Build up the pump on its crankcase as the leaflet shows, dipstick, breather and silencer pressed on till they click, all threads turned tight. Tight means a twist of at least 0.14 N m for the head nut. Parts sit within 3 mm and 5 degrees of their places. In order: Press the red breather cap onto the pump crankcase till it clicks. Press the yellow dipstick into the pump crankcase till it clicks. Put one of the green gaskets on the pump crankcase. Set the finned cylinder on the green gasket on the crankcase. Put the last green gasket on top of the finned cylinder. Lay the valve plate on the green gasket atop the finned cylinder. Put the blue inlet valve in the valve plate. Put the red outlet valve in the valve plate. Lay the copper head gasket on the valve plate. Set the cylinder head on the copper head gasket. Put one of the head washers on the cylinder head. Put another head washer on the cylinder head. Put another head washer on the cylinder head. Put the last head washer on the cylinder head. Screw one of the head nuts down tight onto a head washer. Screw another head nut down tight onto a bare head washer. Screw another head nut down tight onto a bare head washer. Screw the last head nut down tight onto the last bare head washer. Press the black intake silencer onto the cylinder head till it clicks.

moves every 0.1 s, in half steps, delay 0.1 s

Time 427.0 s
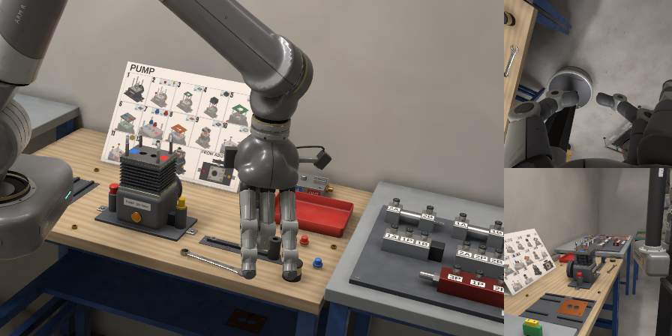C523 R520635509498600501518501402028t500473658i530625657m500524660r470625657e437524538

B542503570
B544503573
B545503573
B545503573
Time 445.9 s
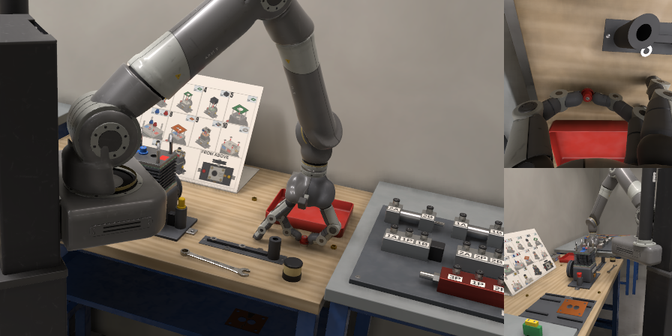C523 R551698623500600500406500534015t500479658i530604672m500517660r470607671e509547584

R474438504500512500500i500497501r500496502
R450426507500524500500
R427422513500536500500i500499500
R405426517498546500500i500497501r500497502
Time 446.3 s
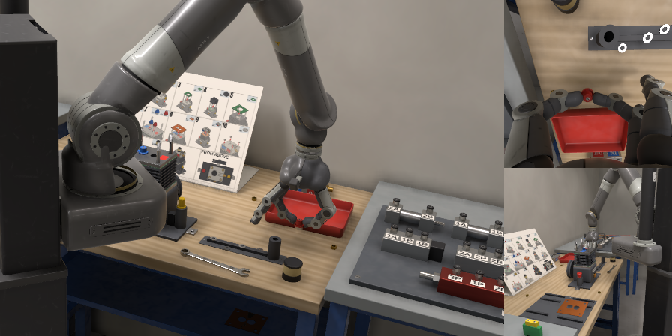C523 R543684624501600501411500546015t500479658i530599675m500517660r470603673e495536581

R393432518498552502500i500496502r500496502
R391434518500554502500
R391434516500554502500
R391432516500552502500r500498500
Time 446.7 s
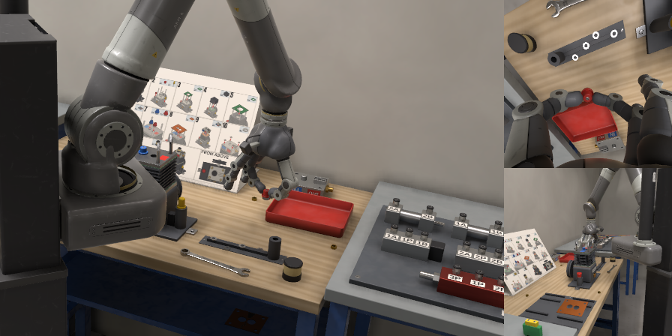C523 R520669628501600501436500577015t500479658i530595676m500517660r470599675e473524578

R391432518500552502500
R391434518498554502500r500497501
R391434518498554502500
R391432520500552502500
